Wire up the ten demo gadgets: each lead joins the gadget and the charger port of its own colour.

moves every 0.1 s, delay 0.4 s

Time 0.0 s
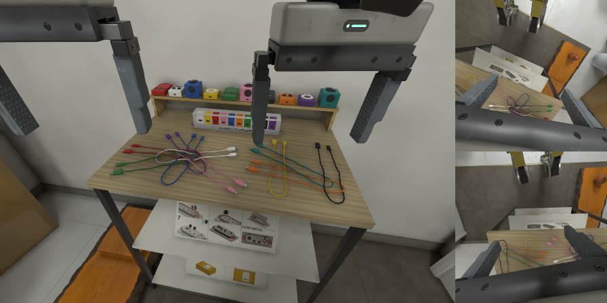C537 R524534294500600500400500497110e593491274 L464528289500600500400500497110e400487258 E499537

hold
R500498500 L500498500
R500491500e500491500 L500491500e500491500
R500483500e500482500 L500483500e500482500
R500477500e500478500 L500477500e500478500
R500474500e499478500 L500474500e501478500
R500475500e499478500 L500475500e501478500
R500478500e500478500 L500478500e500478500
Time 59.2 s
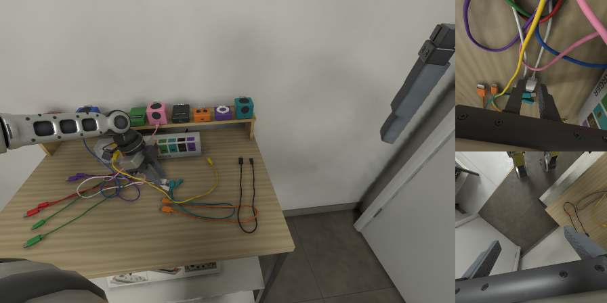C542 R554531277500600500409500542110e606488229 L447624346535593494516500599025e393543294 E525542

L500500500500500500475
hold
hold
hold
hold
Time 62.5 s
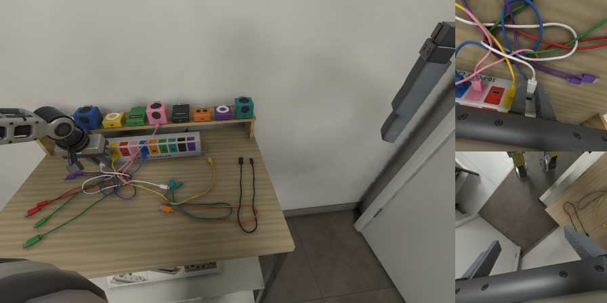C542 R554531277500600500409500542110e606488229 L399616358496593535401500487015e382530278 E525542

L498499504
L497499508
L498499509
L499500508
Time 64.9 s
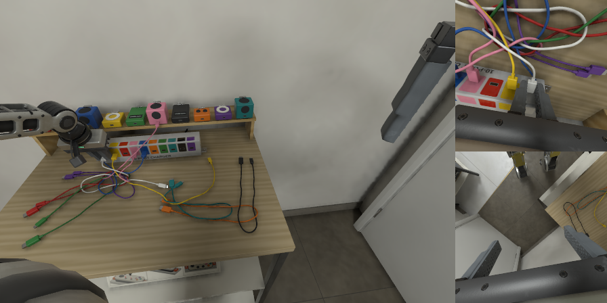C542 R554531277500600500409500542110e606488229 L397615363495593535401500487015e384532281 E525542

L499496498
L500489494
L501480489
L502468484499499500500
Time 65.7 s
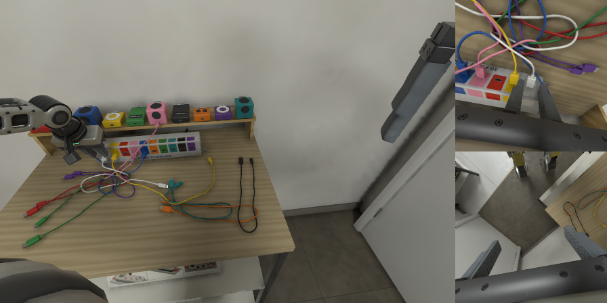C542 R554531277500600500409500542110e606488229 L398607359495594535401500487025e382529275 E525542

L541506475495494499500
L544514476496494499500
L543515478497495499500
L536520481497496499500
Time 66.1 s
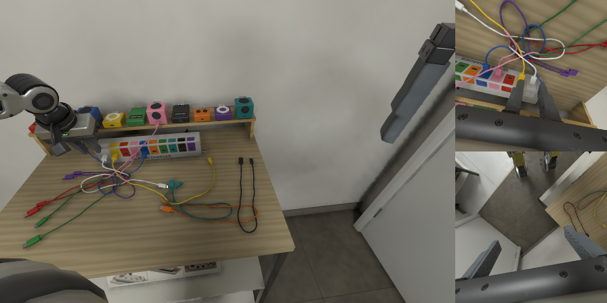C542 R554531277500600500409500542110e606488229 L407596347493595530402500479025e379526269 E525542

L526524486
L514522492499499499500
L506516497
L502509500
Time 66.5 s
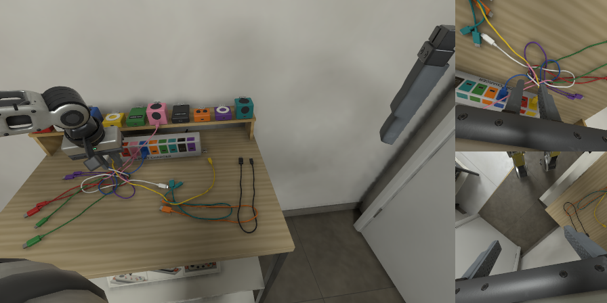C542 R554531277500600500409500542110e606488229 L425603338492597524404500471025e381528275 E525542

hold
L500500500
hold
hold
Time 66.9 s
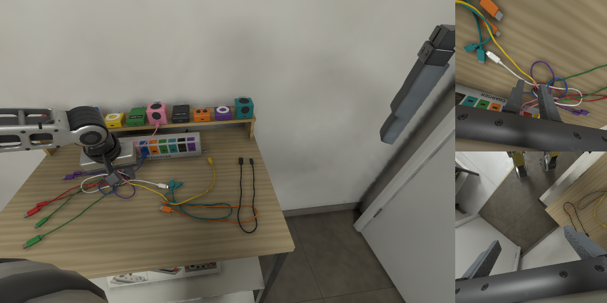C542 R554531277500600500409500542110e606488229 L429610336493597523405500470025e383530278 E525542

hold
L500506500500501500493
L500514500500502500500
L500521500499503500500
L500525500500504500500
L501524500500504500500
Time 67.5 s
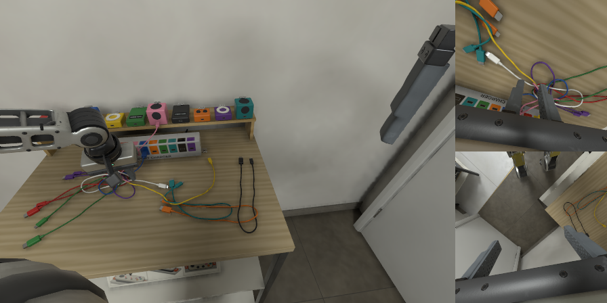C542 R554531277500600500409500542110e606488229 L429610336493597524404500471025e383531278 E525542

L500521500500503500500
L500515500
L500510500
hold
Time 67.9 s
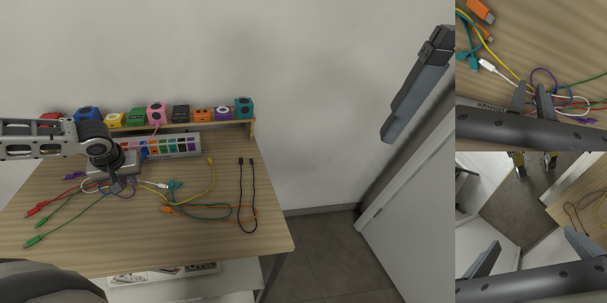C542 R554531277500600500409500542110e606488229 L429620336494597523403500475018e384533281 E525542

hold
L500500500
hold
L500500500500500500482
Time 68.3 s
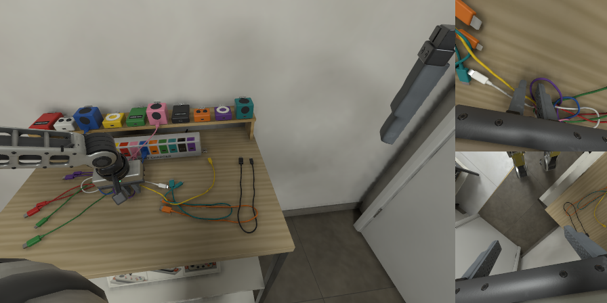C542 R554531277500600500409500542110e606488229 L429626336495597523403500477018e385535283 E525542

hold
hold
hold
hold
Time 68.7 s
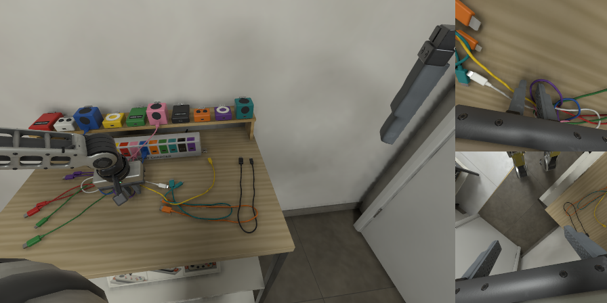C542 R554531277500600500409500542110e606488229 L429626336495597523403500477018e385535283 E525542

hold
L502499495500498500500
L504498489500497500500
L507497483500495500500
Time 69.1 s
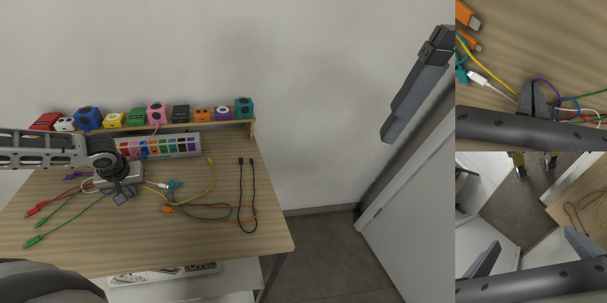C542 R554531277500600500409500542110e606488229 L429626336495597523403500477002e385535283 E525542

L509497480500493500500
L511496479500492500500
L512496479500492500500
L512496479500493500500
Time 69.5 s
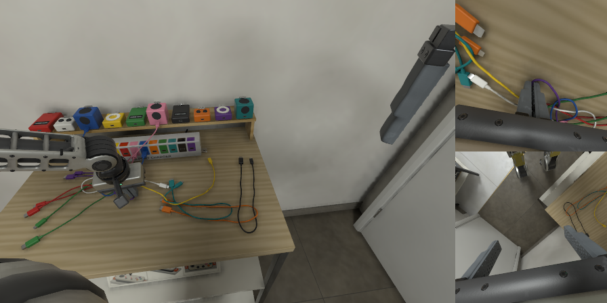C542 R554531277500600500409500542110e606488229 L431625332494597523404500473002e385534282 E525542

L512497478499493500500
L512497478499493500500
L513497479500494500500
L513497479500495500500
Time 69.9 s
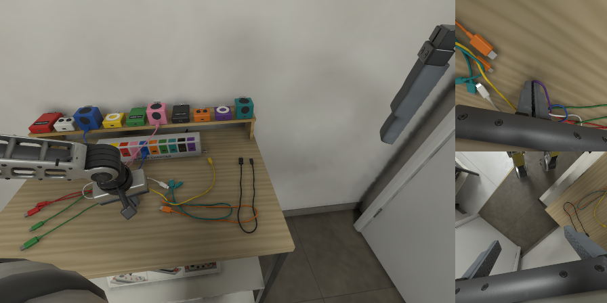C542 R554531277500600500409500542110e606488229 L435623323491597523407500462002e385534282 E525542

L514497479499495499500
L514497479499495499500
L514497479499496500500
L513497481500497500500
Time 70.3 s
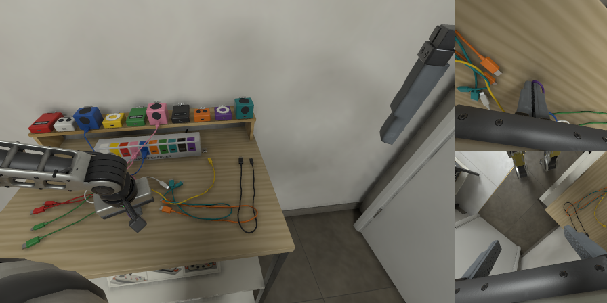C542 R554531277500600500409500542110e606488229 L441622314488597522411500454002e385535283 E525542

L512498483500497500500
L510499487499498499500
L507500492
hold
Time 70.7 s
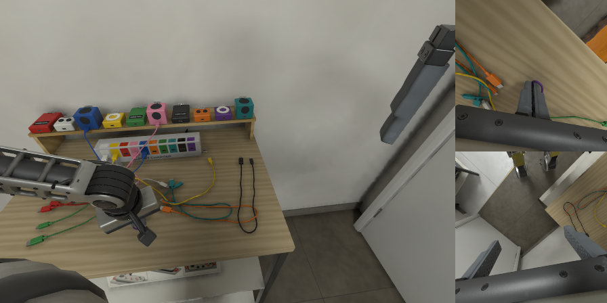C542 R554531277500600500409500542110e606488229 L446620306487597521415500448002e387538286 E525542

L502501498499500500500
hold
hold
hold
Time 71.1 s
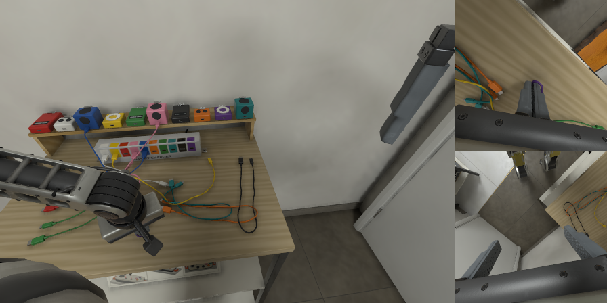C542 R554531277500600500409500542110e606488229 L448620302487597521416500446002e388540288 E525542

hold
hold
hold
hold
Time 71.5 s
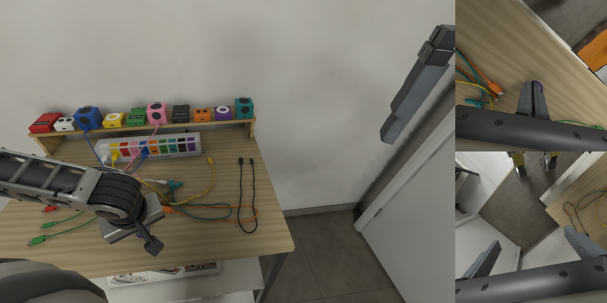C542 R554531277500600500409500542110e606488229 L449620302487597521416500446002e389541288 E525542

hold
hold
hold
hold
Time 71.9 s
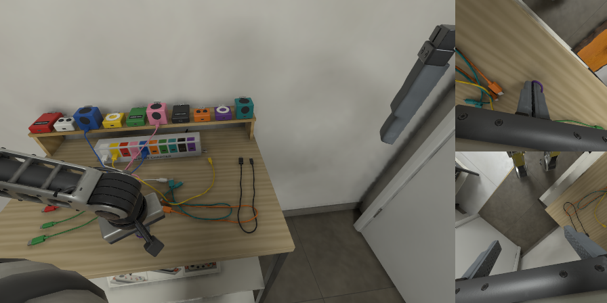C542 R554531277500600500409500542110e606488229 L449620302487597521416500446002e389541288 E525542

hold
hold
hold
hold
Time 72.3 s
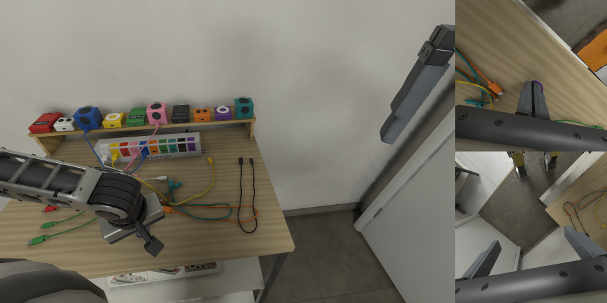C542 R554531277500600500409500542110e606488229 L449620302487597521416500446002e389541288 E525542

hold
hold
hold
hold
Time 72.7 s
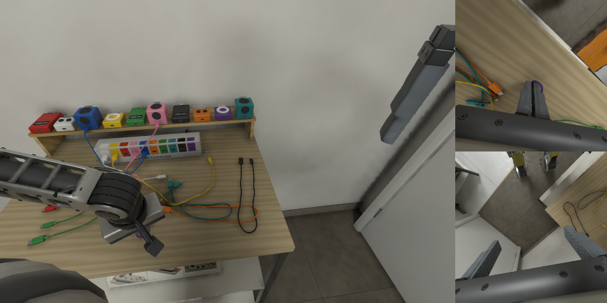C542 R554531277500600500409500542110e606488229 L449620302487597521416500446002e389541288 E525542

hold
hold
hold
hold
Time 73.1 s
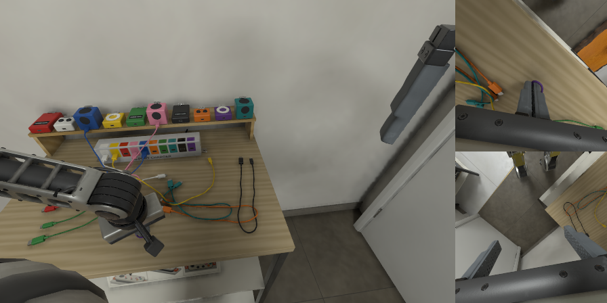C542 R554531277500600500409500542110e606488229 L449620302487597521416500446002e389541288 E525542

hold
hold
hold
hold
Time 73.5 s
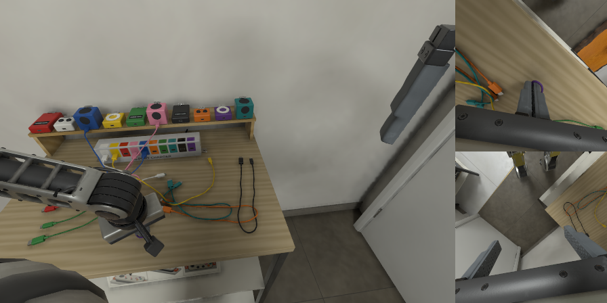C542 R554531277500600500409500542110e606488229 L449620302487597521416500446002e389541288 E525542

hold
hold
R492507509501497500460
R484515519503494499460
